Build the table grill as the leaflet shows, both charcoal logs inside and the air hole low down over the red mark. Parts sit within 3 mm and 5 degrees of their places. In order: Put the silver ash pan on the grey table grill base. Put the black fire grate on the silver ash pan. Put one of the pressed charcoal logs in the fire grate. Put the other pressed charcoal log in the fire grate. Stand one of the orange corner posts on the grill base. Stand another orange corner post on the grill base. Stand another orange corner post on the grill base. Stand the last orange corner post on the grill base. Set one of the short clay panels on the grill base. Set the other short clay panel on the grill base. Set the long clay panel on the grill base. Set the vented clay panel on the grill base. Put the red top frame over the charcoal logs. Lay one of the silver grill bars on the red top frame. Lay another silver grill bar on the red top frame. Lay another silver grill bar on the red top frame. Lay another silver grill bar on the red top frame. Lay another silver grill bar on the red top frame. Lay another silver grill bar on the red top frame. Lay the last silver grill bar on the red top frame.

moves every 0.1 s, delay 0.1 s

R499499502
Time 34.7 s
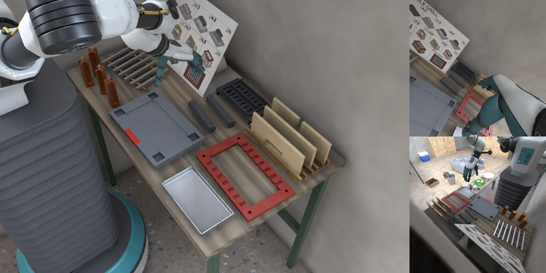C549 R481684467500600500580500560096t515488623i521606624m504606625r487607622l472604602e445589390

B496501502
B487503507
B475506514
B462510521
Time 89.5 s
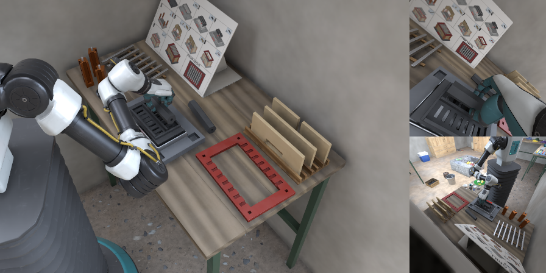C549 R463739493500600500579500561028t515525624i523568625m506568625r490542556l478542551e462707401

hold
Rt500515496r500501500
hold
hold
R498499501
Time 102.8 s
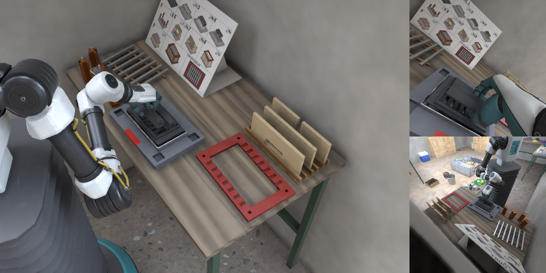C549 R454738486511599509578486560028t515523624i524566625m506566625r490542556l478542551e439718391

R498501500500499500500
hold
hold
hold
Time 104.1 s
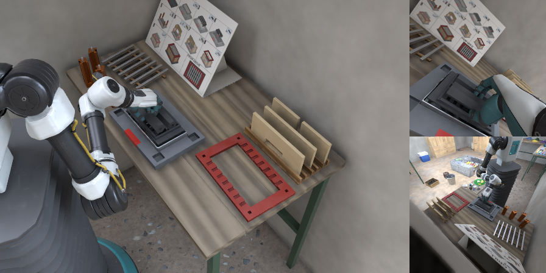C549 R454743487511599508579486560028t515523624i524566625m506566625r490542556l478542551e438718390

hold
hold
hold
Rt501509499i499495499m500496499
Rt500501500i500499500m500499500
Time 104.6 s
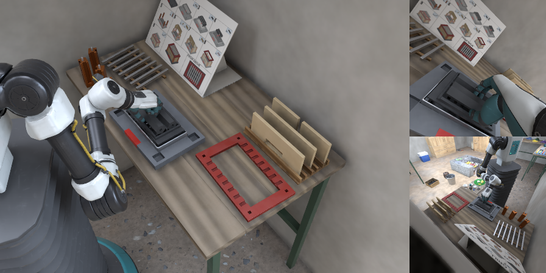C549 R454744486511599508579486560028t515523624i524566625m506566625r490542556l478542551e437718390

Rt500498500i500502500m500502500
Rt500498500i500503500m500503500
R499499501
R499499501i500502500m500502500
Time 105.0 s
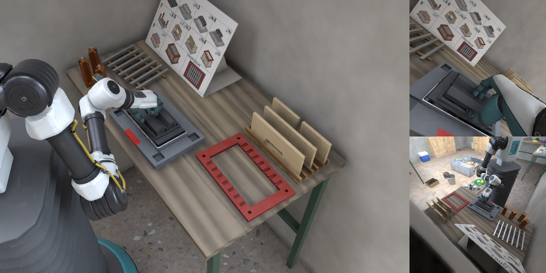C549 R454744486511599508579486560033t515521624i524568626m506568626r490542556l478542551e437718390

Rt500502500i500502500m500502500r500498502l500499501
Rm500503500
Rr500499502
Rl500500501
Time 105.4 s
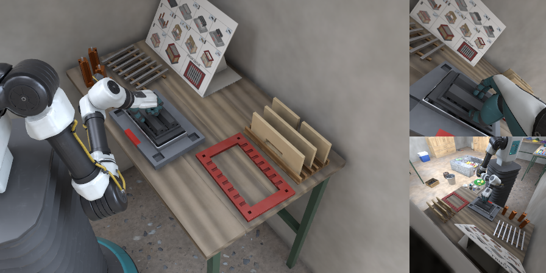C549 R454744487511599508579486560033t515522625i524570626m506570625r490541558l478541552e437718390

Rr500501501l501500501
Rl501500501
Rl501500501
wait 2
R499499501498500503500
R499498501496499506500
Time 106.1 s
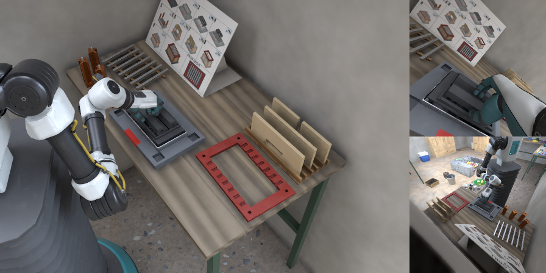C549 R454744486511599507579487560033t515522625i524570626m506571625r490541559l478541553e437718390

R499498501495499507500
R499498501495499507500
R499499501496499505500
hold
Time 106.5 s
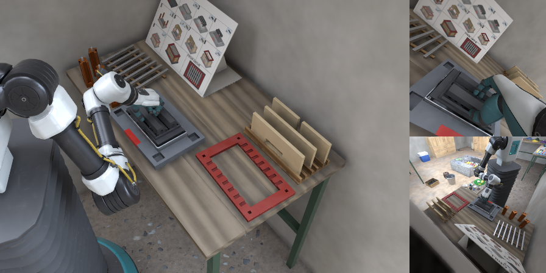C549 R454743486501600501579498561033t515522625i524571626m506571625r490541559l478541553e445716393

hold
hold
Rt500506500i500494500m500496500r500499507l500498506
hold
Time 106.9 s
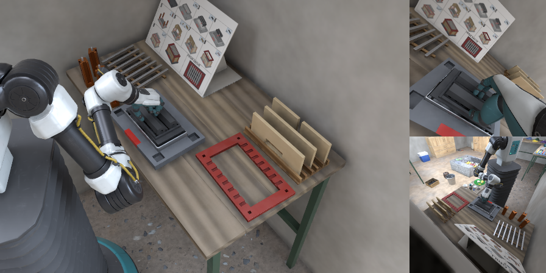C549 R454743486500600500579500562033t515522625i524571626m506570625r490541559l478541553e447715394

Ri500499500m500496500
Rt500505500m500496501
Rt500500499m500496501
Rt500499500m500495500
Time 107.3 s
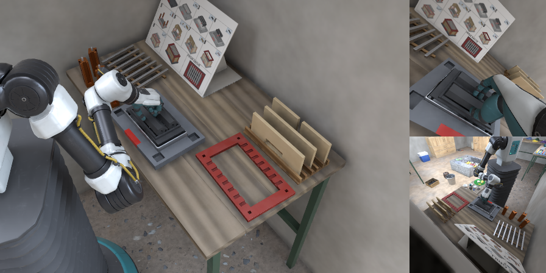C549 R454743486500600500579500562024t515529625i524569626m506566626r490540566l478539559e447715394

Rt500503499i500497499m500498499
Rt501508499i499495499m500497498r500500499l501500499
Rt501509498i499495499r500500497l501500497
Rt501507499
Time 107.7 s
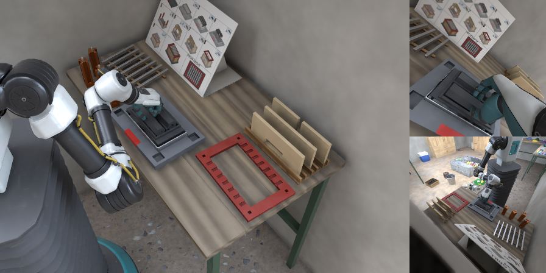C549 R454743486500600500579500562020t515530624i523565625m506564625r490540565l479539558e447715394

Rm500496499r500500497
Rt500506499r500500497l500501498
hold
Rt500503499i500499500m500498499r500500499
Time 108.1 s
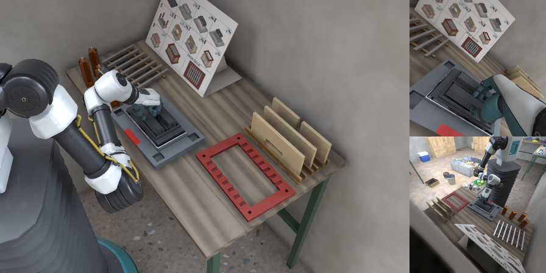C549 R454743486500600500579500562019t515530624i523565625m506564625r490540561l479540555e447715394

Rt501500500i500501500m500500499r500500502l500499501
Rt500498500i500502500m500502500r500500502
Rt500497500i500503500m500503500
Rt500498500
Ri500499500
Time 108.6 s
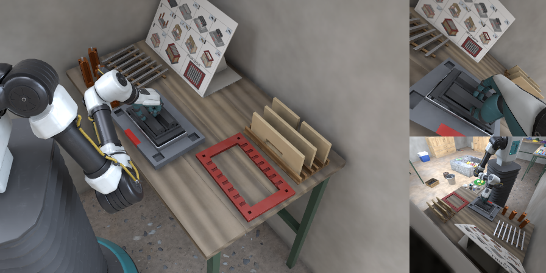C549 R454743486500600500579500562023t515528624i523567625m506566625r490540563l478539556e447715394

R499499500
R499498500
R499495501
R498493501t500499500i500501500l501500501
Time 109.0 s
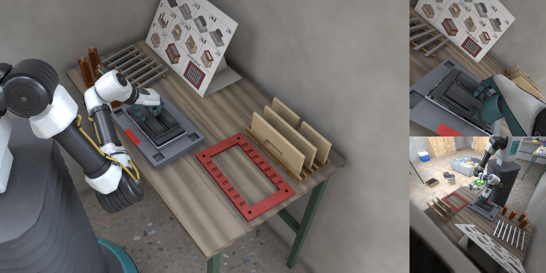C549 R454743486500600500579500562024t515527624i523566625m506567625r490540563l478539556e447715394

R498491501r500500502l501500502
R499491500
R499492500t500499500i500501500r500500502l500500502
Rr500500502
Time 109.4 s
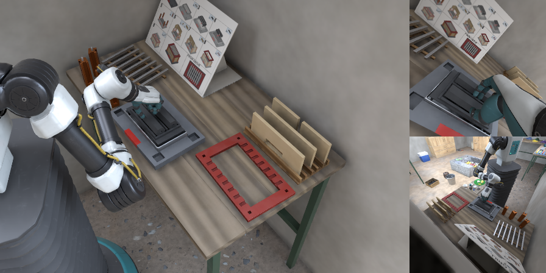C549 R454740486500600500579500562025t515527624i523567625m506567625r490540564l479539558e449714395

Rl500500501
Rl500500501
hold
R494497506500497500500t500492500i500508500m500508500
R485492515500490500500
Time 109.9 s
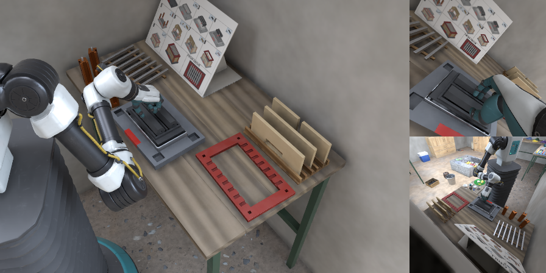C549 R454739486500600500579500562026t515526624i523567625m506567625r490540566l479539559e449714395

R475488523500484500500
R469485529500481500500
R466484532500480500500
R467484532500481500500
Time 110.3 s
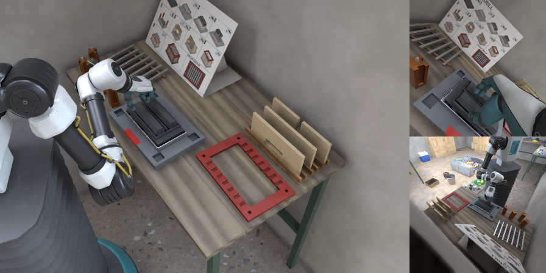C549 R445735495500600500565500576042t515518624i523575625m506575625r490540566l479539559e438720403

R467484531500481500500
R468485530500481500500
R468485530501480500500
R468486530501480500500
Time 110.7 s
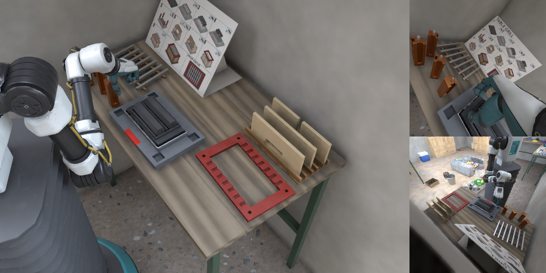C549 R432729508500600499541500591042t515518624i523575625m506575625r490540566l479539559e422723418

R468487529500481500500
R468487530500481500500
R468488530500480500500
R468488530501480501500
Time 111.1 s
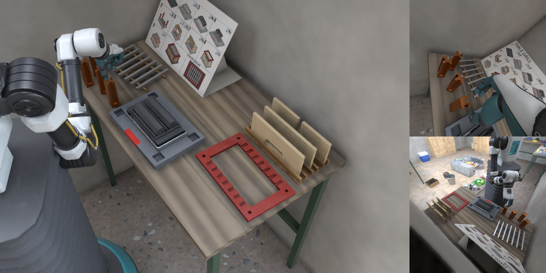C549 R418724520501600500514500599042t515518624i523575625m506575625r490540566l479539559e410721432

R468490530501481501500
R468492529500481500500
R467494530500481500500
R466497530501480500500
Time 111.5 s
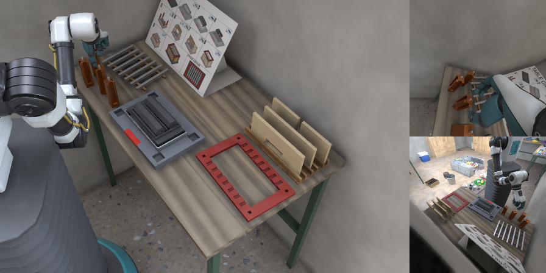C549 R405721533500600499485501599042t515518624i523575625m506575625r490540566l479539559e403715444

R469505528501481500500
R472515525501482501500
R480520518500485501500
R490521508501491500500
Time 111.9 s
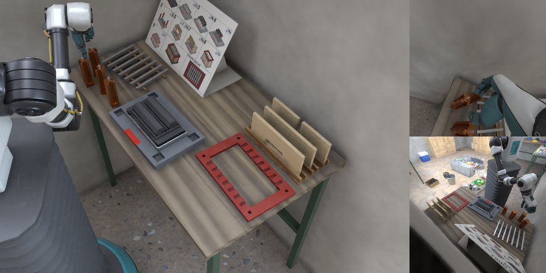C549 R392723545500600500458501591042t515518624i523575625m506575625r490540566l479539559e399709454

R497516502501496500500
R499510499501498500500
R499504499
hold
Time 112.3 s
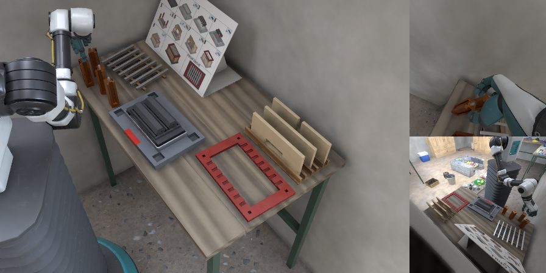C549 R389731548500600500449500586042t515518624i523575625m506575625r490540566l479539560e399709454

R499499499500500500500
hold
R500499499
hold
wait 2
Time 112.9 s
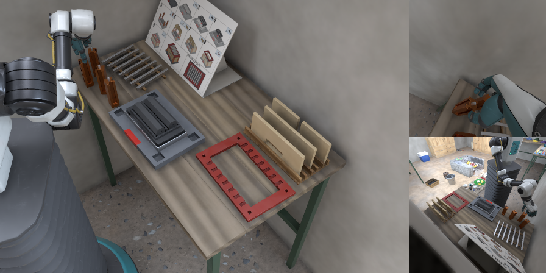C549 R389732548500600500449500586042t515518624i523575625m506575625r490540566l479539559e399709454

hold
hold
R499497497
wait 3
R499501498
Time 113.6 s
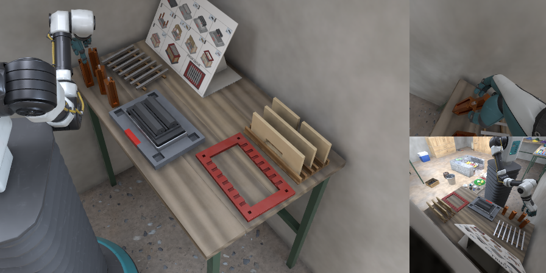C549 R389731547500600500449500586042t515518624i523575625m506575625r490540566l479539560e399709454

R500503498
R500508498
R500511498
R499512498
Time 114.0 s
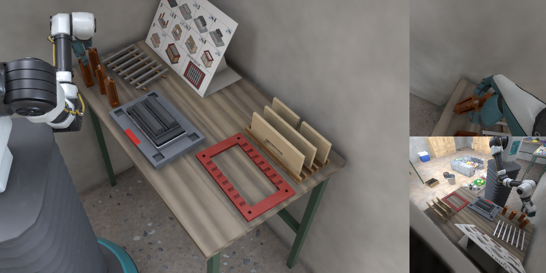C549 R389734547500600500449500586042t515518624i523575625m506575625r490540566l479539560e400710453

R499510499
R499508499
R499506499
hold
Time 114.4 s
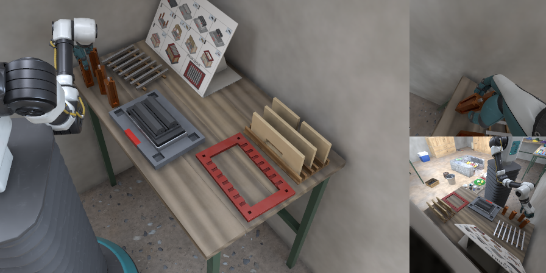C549 R389739547500600500449500586042t515518624i523575625m506575625r490540566l479539560e400711451

hold
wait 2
Rt500506500i500496500m500496500
hold
Rm500496500
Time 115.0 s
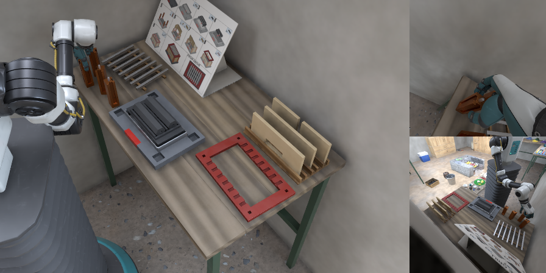C549 R389740547500600500449500586041t515519624i523575625m506575625r490540566l479539560e400711451

Rt500504500i500496500m500496500
Rt500504500m500496500
Rt500504500i500496500m500496500
Rt500504500i500496500m500496500
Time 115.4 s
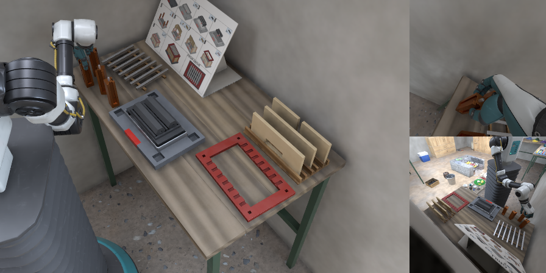C549 R389739547500600500449500586029t515525624i523569625m506569625r490540566l479539559e400711451

Rt500504500m500495500
Rt500501500i500501500m500501500
Rt501505498i500499499m500499499r500500499l500500499
R500499499t501511497i500496499m500496498r500500497l501500497
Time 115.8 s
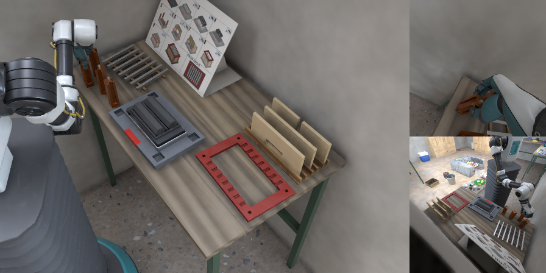C549 R389739547500600500449500586024t515528625i523567625m506566625r490540566l479539560e400711451

Rt501515496i499493499m500493498
R499497499r500500497
R499489499t501513496i499492498m500493498r500500497l501500497
R502479501t501513496i499491498m499492497
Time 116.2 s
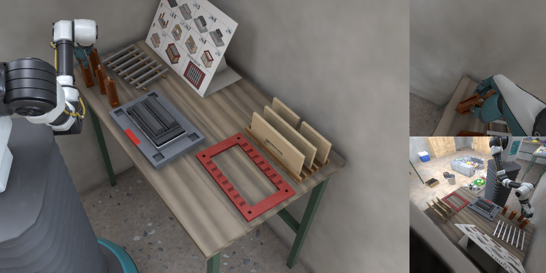C549 R390740547500600500449500586020t515532624i523567625m506566625r490540563l479539557e400711451

R512470505500499500500t501514496m499491497r500500497
R523467508500498500500r500500497l500500498
R536469509500498500500m500492497
R545475507500497500500t502515495r499501497l500501498
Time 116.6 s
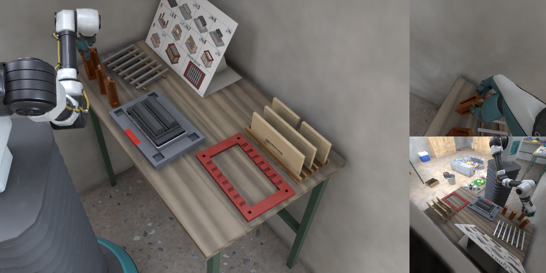C549 R394730549500600500448500586019t515531624i523566625m506565625r491540560l479539554e404708456

R550481502500497500500
R551484495500497500500
R549488487500498500500r500501499l500501499
R548490481500498500500
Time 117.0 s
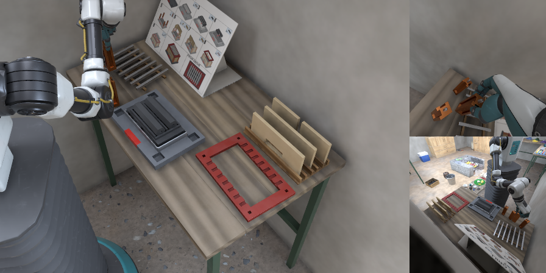C549 R415722551500600500445500583019t515531624i523566625m506565625r490541557l479540552e423705460

R546493476500497500500
R545495472500497500500t501515495r500501499l500501499
R543498468500498500500
R540500465500498500500
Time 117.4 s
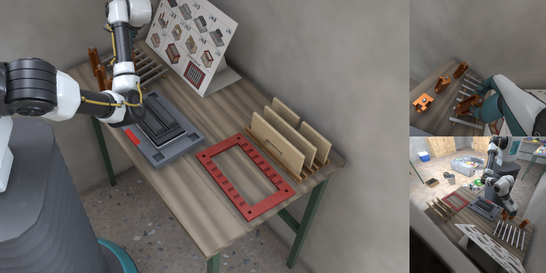C549 R435719542500600500442500581019t516531624i523566625m506565625r490542557l478541551e447702451

R533503466500498500500
R525506469500498500500
R515510478
R507512488
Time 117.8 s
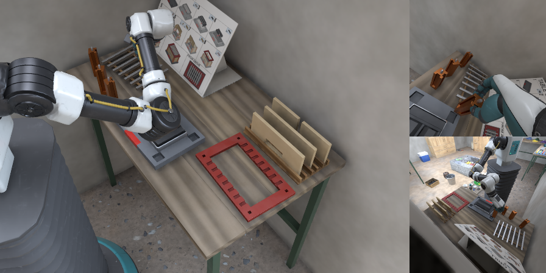C549 R450722529500600500439500579019t516531624i523566625m506565625r490542556l478542550e471693434

R502509495
R501504498
R500501499500499500500
hold
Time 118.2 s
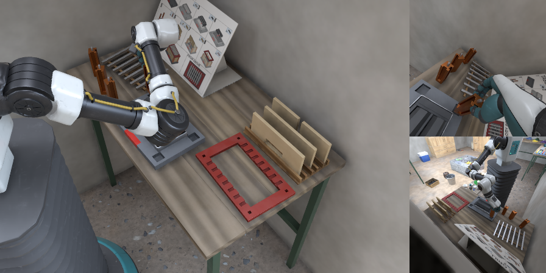C549 R453726525500600500439500579019t516531624i523566625m506565625r490542556l478542550e474691429

hold
R499498499
hold
hold
hold
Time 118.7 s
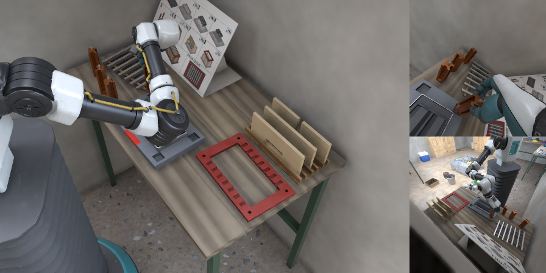C549 R453727525500600500438500579019t516531624i523566625m506565625r490542556l478542550e474691429

R499498500500499500500
R499497500501497500500t500515495r499501500
R499497500501496501500
R499498500501497501500
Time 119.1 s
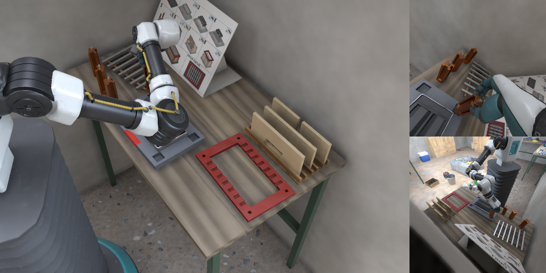C549 R453726525500600501437499578019t516531624i523566625m506565625r490542556l478542550e474691429

R499501500
R499505500
R498507499
R498506499
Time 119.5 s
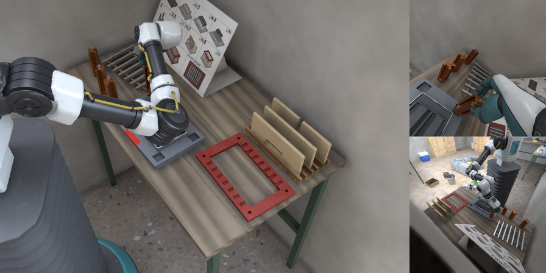C549 R453728526499600501435498576019t515531624i523565625m506565625r489543556l478542550e474691429

R499504499
R499503500
R499503499
R499502499
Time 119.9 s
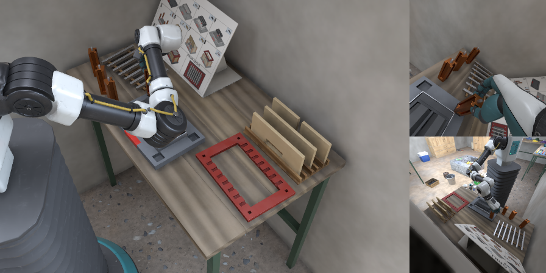C549 R453731526499600501435498576019t515531624i523565625m506565625r489543556l478542550e472693429

R499501499
R499500500
hold
R499498499
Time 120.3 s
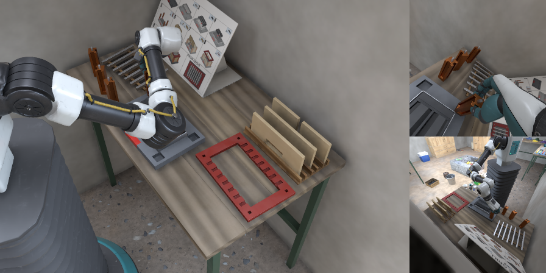C549 R453733526499600501435498576019t515531624i523565625m506565625r489543556l478542550e472693429

hold
hold
hold
R499499499500501500500
R499500499501502500500
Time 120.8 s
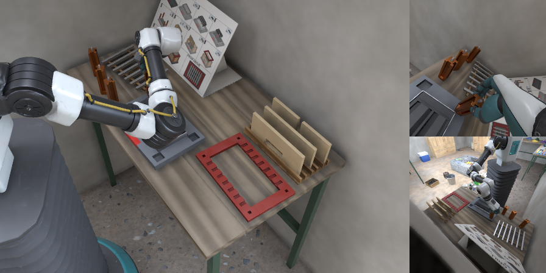C549 R453733525499600501435498576019t515531624i523565625m506565625r489543556l478542550e472693429

R499503499
R499505500500501500500
R498504500
R498501500
